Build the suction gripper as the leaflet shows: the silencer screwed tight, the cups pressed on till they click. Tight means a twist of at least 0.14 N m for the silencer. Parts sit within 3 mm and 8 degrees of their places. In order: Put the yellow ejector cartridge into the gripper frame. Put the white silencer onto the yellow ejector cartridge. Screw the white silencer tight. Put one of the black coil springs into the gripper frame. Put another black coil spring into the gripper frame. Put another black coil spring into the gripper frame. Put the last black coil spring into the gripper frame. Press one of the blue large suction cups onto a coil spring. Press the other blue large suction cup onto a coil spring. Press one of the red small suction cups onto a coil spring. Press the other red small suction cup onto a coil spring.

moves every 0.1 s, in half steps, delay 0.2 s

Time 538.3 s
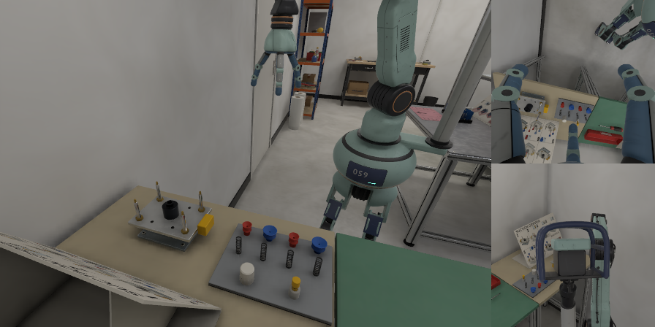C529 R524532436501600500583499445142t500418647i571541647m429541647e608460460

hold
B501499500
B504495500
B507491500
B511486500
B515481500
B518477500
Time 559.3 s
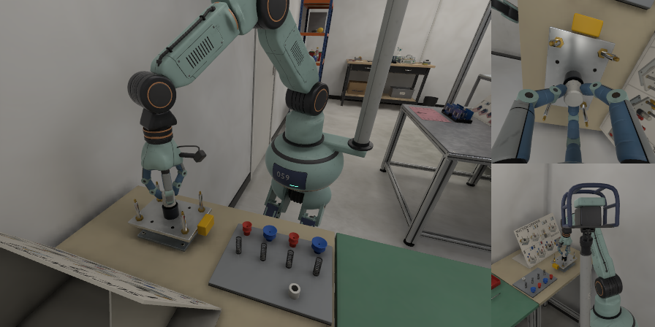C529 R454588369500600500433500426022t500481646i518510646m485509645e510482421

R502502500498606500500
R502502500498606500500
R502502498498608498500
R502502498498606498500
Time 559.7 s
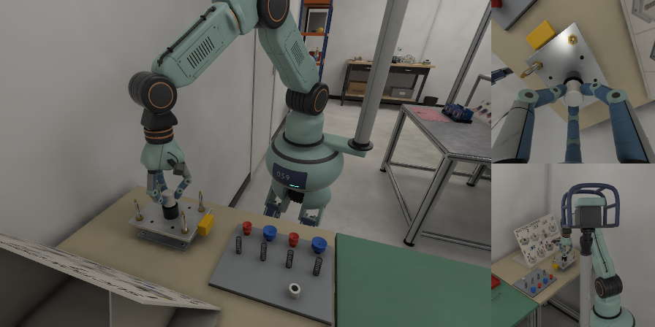C529 R454588369500600500400500497022t500481646i518510646m485509645e510481421

R502502498500608500500
R502502498500606500500
R499502496500604500500
R499502496498606500500
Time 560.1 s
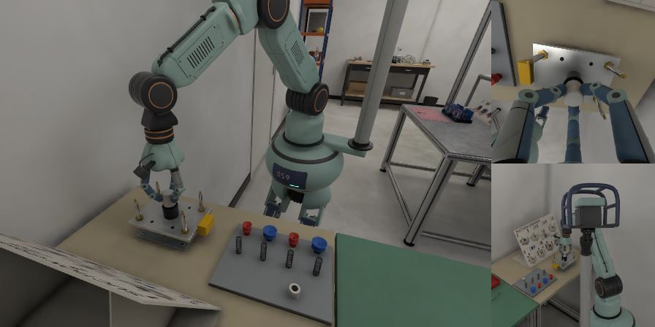C529 R454588369500600500429500570022t500481646i518510646m485509645e510481421

R500502498498606500500
R498502498500606500500t501514493i481487489m517489490
R497502496500606500500t500505498i493496497m506496497
R498502498500598500500t500499500i501501500m499501500
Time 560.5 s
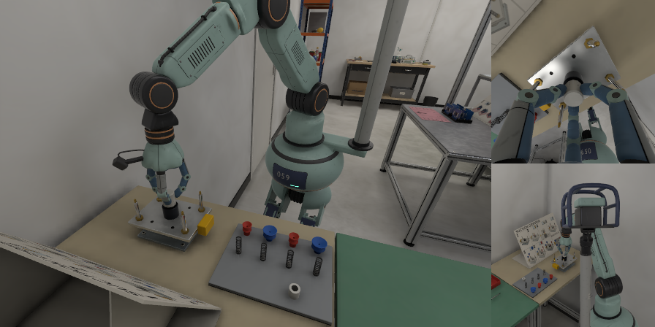C529 R454588369500600500502500600022t500480646i518510646m485509645e510481421

R498502498500562500500t500497500i502502500m497502500
R498502498500522500500t500496500i504502500m496502500
Rt500493500i506504500m492504500
Rm492504501
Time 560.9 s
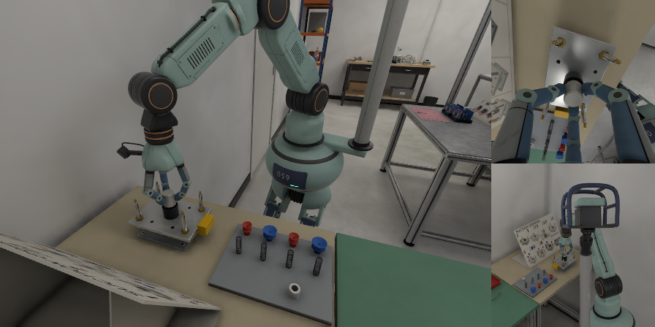C529 R454588369500600500556500583028t500478646i520511646m483511646e510482421

Ri503502501m495502501
R500500500500492500500
R500500500500454500500
R500500500500412500500t500500501
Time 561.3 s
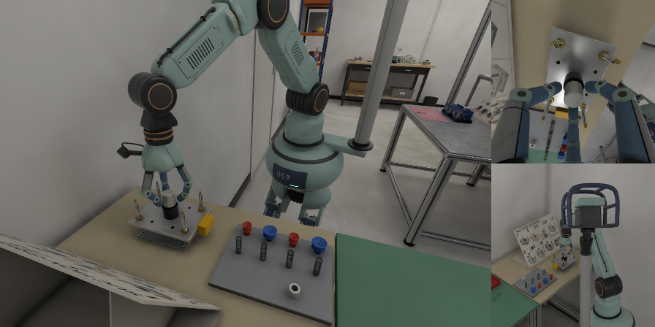C529 R454588369500600500556500583041t500472646i526514646m475515647e510482421

R500500500500392500500
R500500500500390500500
R500500500500390500500
R500500502500392502500
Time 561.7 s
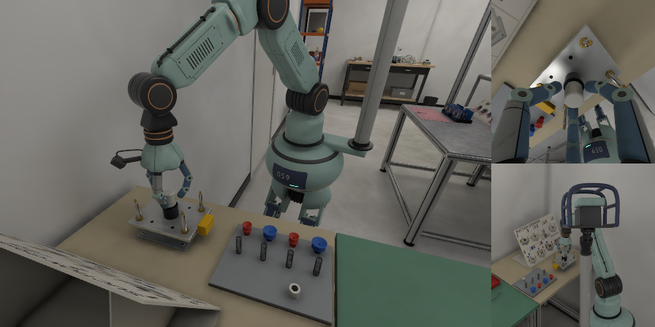C529 R454588368500600500494500600042t500471647i526514647m475514647e510482421

R500500502500390502500
R500500500502390500500
R500500500502390500500
R500500500500390500500
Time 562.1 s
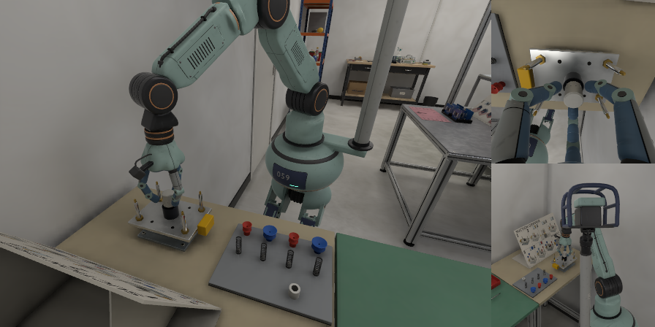C529 R454588369500600500422500563041t500471647i526514647m475514647e510481421

R500500500500390500500
R500500500500390500500
R500500500502390502500
R498500500502390502500
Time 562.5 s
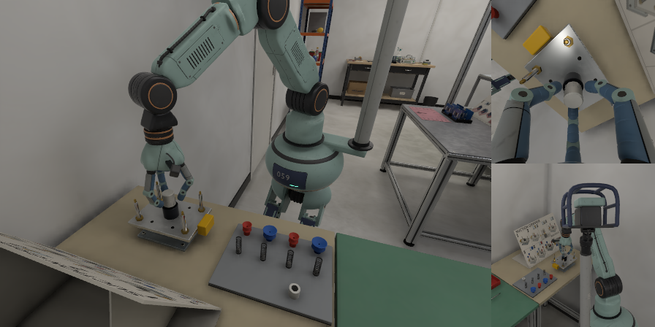C529 R454588369500600500401500485041t500471647i526514647m475514647e510482421

R500500500500390500500
R500500500500390500500
R500500500502392500500
R500500500502392502500
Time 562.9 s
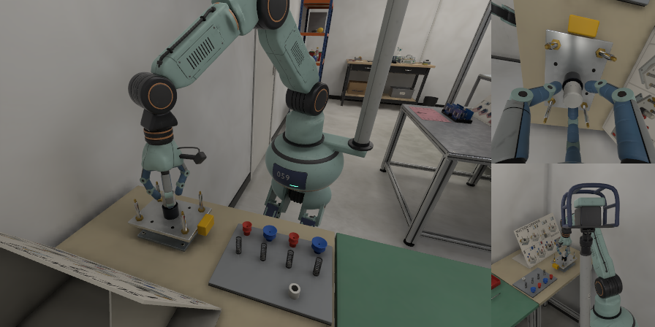C529 R454588369500600500445500416041t500471647i526514647m475514647e510482421

R500500500500392502500
R500500500500392500500
R500500500502392500500
R500500500502392500500
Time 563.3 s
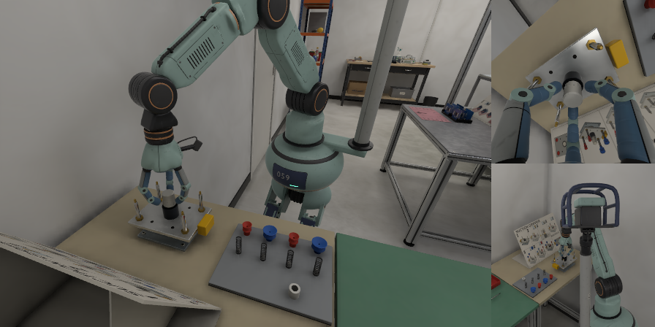C529 R454588369500600500525500403041t500471647i526514647m475514647e510482421

R500500500500390500500
R500500500500388502500
R500500500500392502500
R500500500500390500500t500506500i494497500m504497500
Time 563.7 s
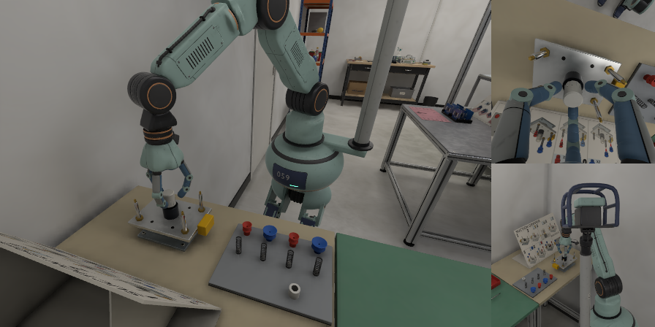C529 R454588369500600500588500453041t500471647i526514647m475514647e510482421

R500500500500392500500i490495500
R500500502500400502500t500506500i495497500m505497500
R500500502500436502500t500506500i495497500m505498500
R500500500i499499500m505498500
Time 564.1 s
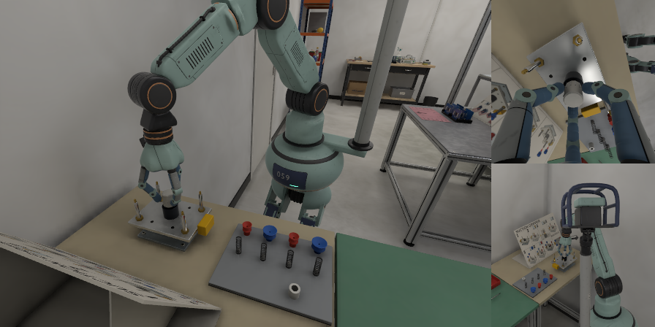C529 R454588369500600500595500532031t500477647i520511647m478512647e510482421

Rt500505498i493496497m506497498
Rt500512494i484490491m514492492
R500500500500508500500t500513493i482489490m515491491
R500500500500546500500t500511495i485490492m512493493
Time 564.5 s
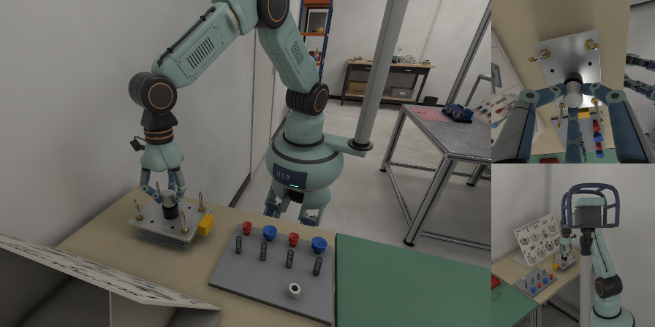C529 R454588369500600500587500550025t500479647i518511647m482511647e510482421

R500500500500588500500t500511495i485490492
R500498500500604498500t500513494i482489490m514491492
R500498500500608498500t500515493i480488489m516489491
R500500500498612500500i480488488m516489490
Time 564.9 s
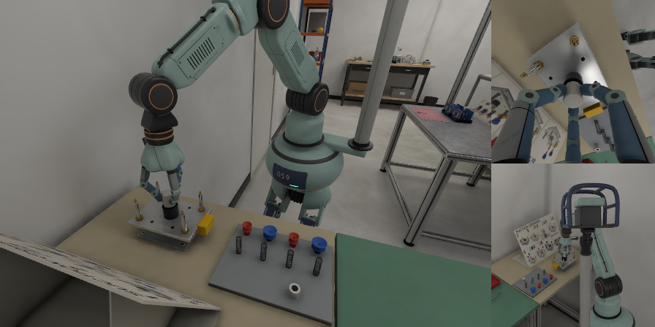C529 R454588369499600500600501508024t500480646i517510646m483510646e510482421

R502500500498610500500
R500498500500610498500
R500498498500608498500
R500498498498608500500
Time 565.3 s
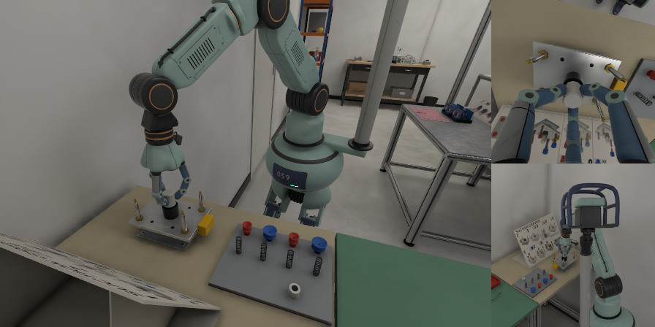C529 R454588369500600500572500431023t500480646i517510646m483510646e510482421

R500498500498610500500
R500498500500608498500
R500498498500610498500
R500498498498610500500
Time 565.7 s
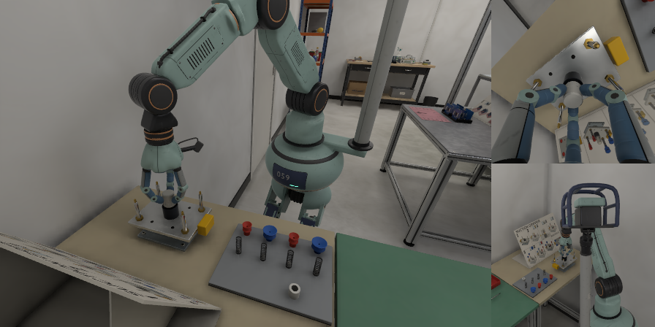C529 R454588369500600500498500400023t500480646i517510646m483510645e510482421

R500498500498610500500t500516492i480487488m517490490
R500498500498610500500
R500500498500610500500
R500498498500608500500i480486488m517489490
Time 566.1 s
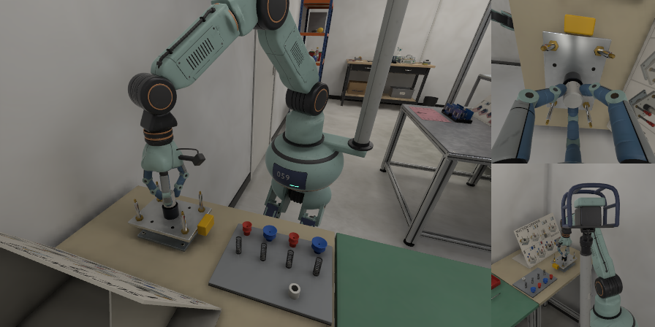C529 R454588369500600500424500435023t500480646i517510646m483510645e510482421

R500498500498610500500i480486487m518489489
R500498500498610500500t500517491
R500498500498608500500
R500498500498608500500
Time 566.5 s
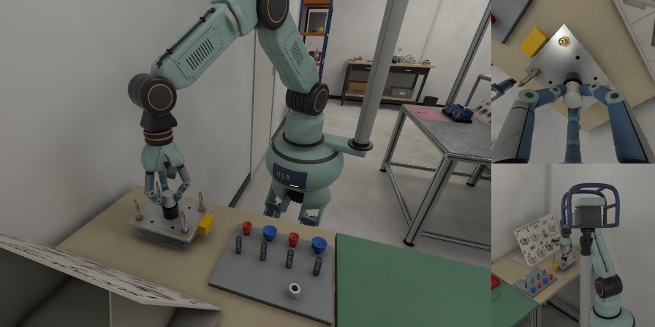C529 R454588369500600500401500512023t500480646i517510646m483510645e510482421

R500498500500610500500t500518491i478485486m519488488
R500498500500610498500i477485485m520487488
R500498500498610500500
R500498500498610500500
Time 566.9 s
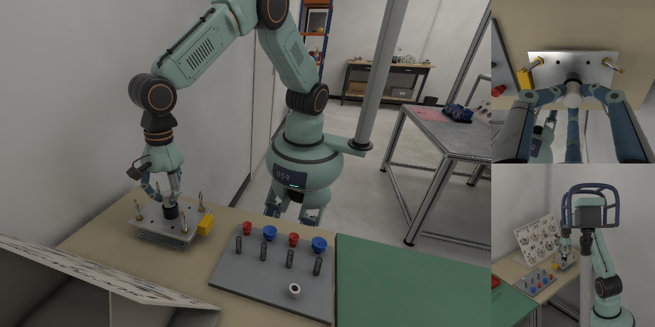C529 R454588369500600500442500581023t500480646i517510646m483510645e510482421

R500498500500610500500t500514494i483488490m515490492
R500498500500610500500t500505498i494496497m505497498
R500498500500602500500t500499500i501500500m499501500
R500500500500564500500t500497500i503501500m497501500
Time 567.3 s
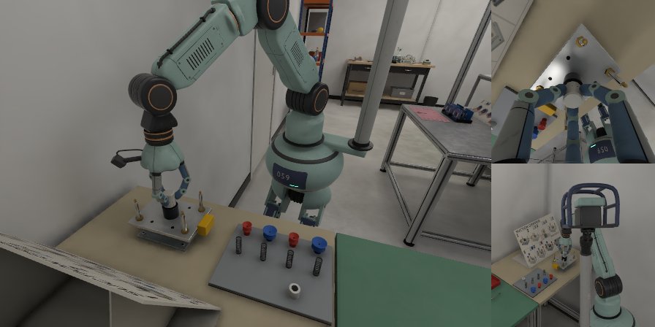C529 R454588369500600500522500598023t500480646i517510646m483510646e510482421

R500500500t500495500i504502500m496502500
Rt500492500i507504500m493503500
Rt500494500
Ri504502500
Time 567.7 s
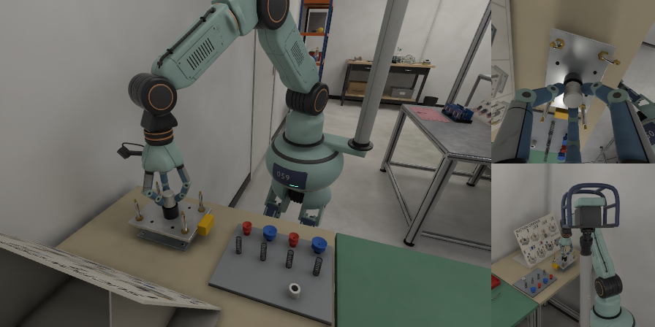C529 R454588369499600500557500582031t500476646i520512646m480512646e510482421

R500500500500492500500
R500500500500454500500
R500500500500412500500
R500500500500396500500
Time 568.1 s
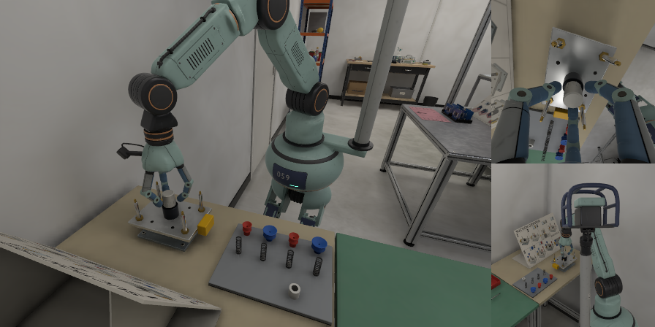C529 R454588369499600500550500586042t500471646i525514647m475514646e510482421

R500500500500392500500
R500500500502392500500
R500500500502390500500
R500500500500392500500
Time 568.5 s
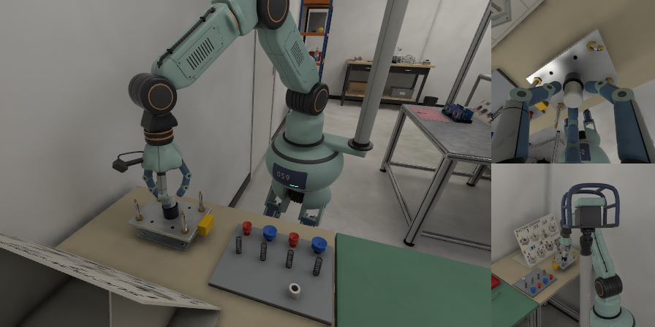C529 R454588369500600500474500596042t500471646i525514647m475514646e510482421

R500500500500392500500
R500500500500394502500
R500500500500390502500
R500500500500390500500
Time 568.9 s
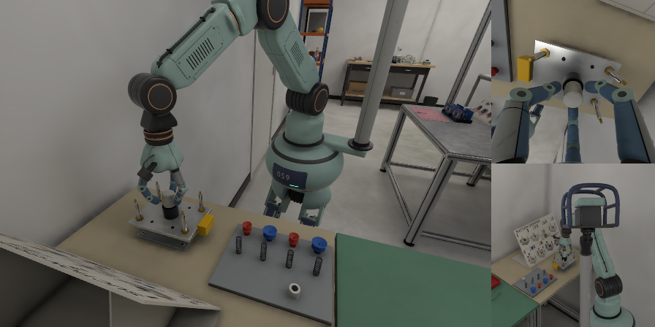C529 R454588369500600500411500546042t500471646i525514647m475514646e510482421

R500500500502388500500
R500500500502390500500
R500500500502390500500
R500500500500390500500
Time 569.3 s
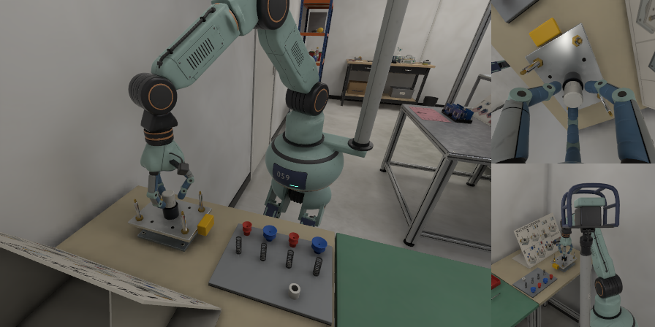C529 R454588369500600500406500466042t500471646i525514647m475514646e510482421

R500500500500390500500
R500500500500392502500
R500500500500392502500
R500500500502388500500
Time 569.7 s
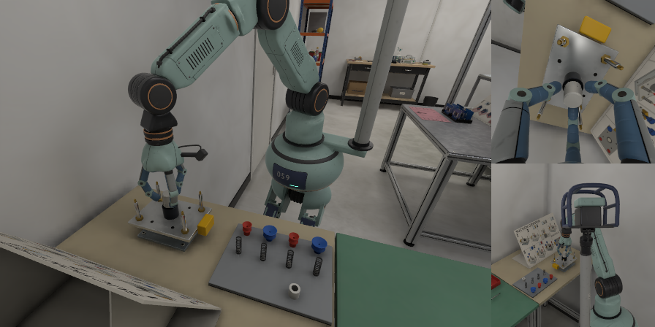C529 R454588369500600500462500407042t500471646i525514647m475514646e510482421

R500500500502390500500
R500500500500390502500
R500500500500392502500
R500500500502392500500
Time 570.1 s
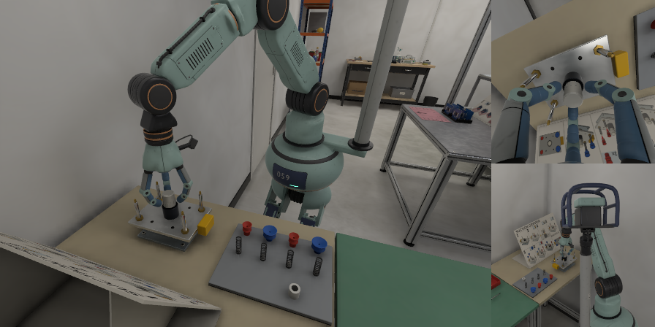C529 R454588369500600500544500410042t500471646i525514647m475514646e509482421

R500500500502390500500
R500500500500390502500
R500500500500392502500t500505500i495497500m504498500
R500500500500390500500t500503500i496498499m503499500
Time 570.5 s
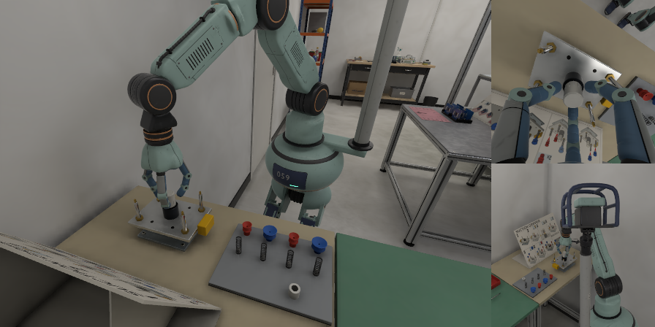C529 R454588369500600500596500472042t500471646i525514647m475514646e509482421

R500500500500400500500t500513496i484491493m516491494
R500500500500440500500t500504500i496498500m503498500
R500500500500480500500t500503501i501501502m502499502
Rt500504499i493495498m507497498
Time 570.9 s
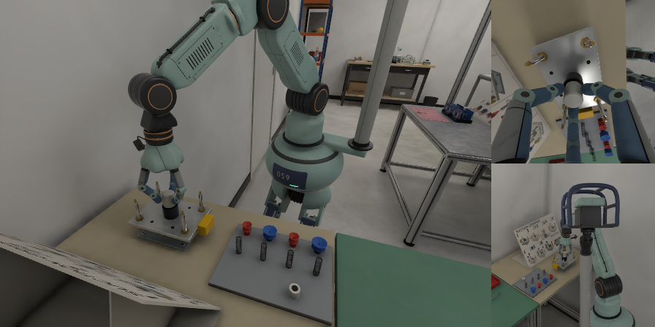C529 R454588369500600500589500546026t500479645i518511644m482510644e510482421

Rt500516491i478487486m522488487
R500500500500508500500t500516491i478487486
R500500500500546500500t500512494i483490490m516491490
R500498500500586500500t500515492i478488487m520488487
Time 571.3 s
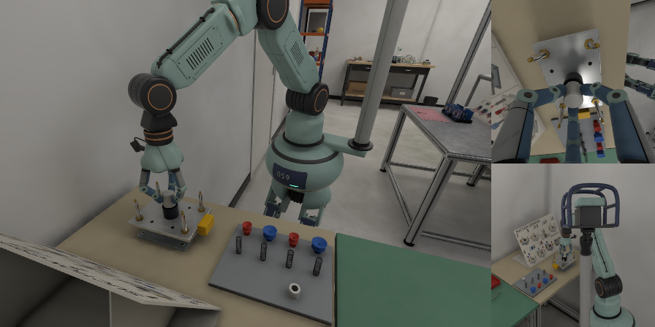C529 R454588369500600500588500548023t500481645i518510645m483510645e510482421

R500498500500606500500t500519490i474486483m524486483
R500498500500608500500t500522488i471485480m528484480
R500498500500608500500t500524486i468483476m530482477
R500498500498610498500t500525484i467482474m532482475
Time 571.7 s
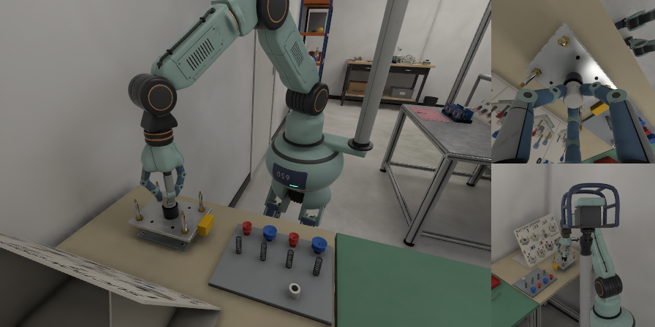C529 R454589369500600500599500486023t500481645i518509645m483509645e510482421

R500498500498610498500
R500498500500608500500
R500498500500608500500
R500498500498610500500
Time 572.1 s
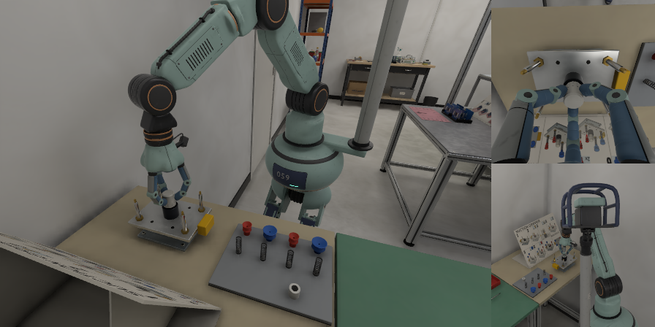C529 R454589369500600500557500418022t500482644i517509645m483510645e509482421

R500498498498610500500
R500498498500610498500
R500498498500610498500
R500498500500610500500t500524486i466483474
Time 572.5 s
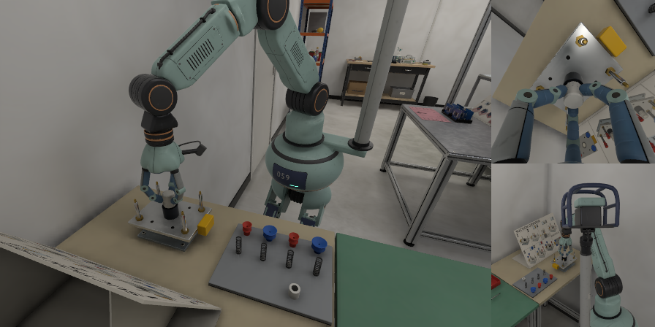C529 R454589369500600500477500403022t500482644i517509645m483509645e510482421

R500498500498608500500
R500498498498610500500
R500498500500608500500
R500498500500610500500
